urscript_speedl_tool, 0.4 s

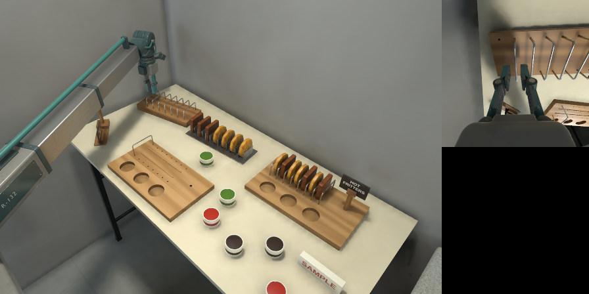R -311 761 1293, 0 100 0, 86 0 -51, 19. Base. Camera 1636, 0 65 76, 100 0 0

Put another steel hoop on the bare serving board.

speedl(in_tool([0.000, 0.001, 0.038, 0.00, 0.00, 0.00]), a=5)
rq_move(205)
set_base([0.000, 0.000, 0.000])
